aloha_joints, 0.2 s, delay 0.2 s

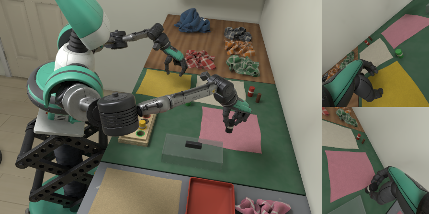R joints -33 123 48 91 108 -51 7, 617 -297 985, 0 0 -100, 94 33 0, 18, tips 15 30 124, 25 64 125, 6 62 125, -10 43 56, -22 41 51. L joints 68 52 -41 125 57 -90 40, 504 150 936, 0 0 -100, -96 27 0, 45, tips 15 -17 124, 24 -77 125, 6 -77 125, -10 -40 66, -21 -39 60. Torso joints 168. Base. Camera 204 -1029 1643, 16 78 -60, 99 -17 5
[1.182, 0.903, -0.721, 2.183, 0.992, -1.579, 0.699, 0.47, 0.015, -0.017, 0.124, 0.024, -0.077, 0.125, 0.006, -0.077, 0.125, -0.010, -0.040, 0.066, -0.021, -0.039, 0.060, -0.578, 2.138, 0.841, 1.584, 1.884, -0.883, 0.117, 0.18, 0.015, 0.030, 0.124, 0.025, 0.064, 0.125, 0.006, 0.062, 0.125, -0.010, 0.043, 0.056, -0.022, 0.041, 0.051, 0.168, 0.000, 0.000, 0.000]

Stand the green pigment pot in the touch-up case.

[1.167, 0.920, -0.707, 2.195, 1.036, -1.545, 0.629, 0.47, 0.015, -0.016, 0.124, 0.024, -0.077, 0.125, 0.006, -0.077, 0.125, -0.010, -0.041, 0.066, -0.021, -0.039, 0.060, -0.505, 2.034, 0.856, 1.834, 1.899, -0.909, 0.039, 0.03, 0.017, 0.043, 0.120, 0.023, 0.055, 0.123, 0.006, 0.058, 0.123, -0.010, 0.043, 0.056, -0.021, 0.041, 0.052, 0.168, 0.000, 0.000, 0.000]
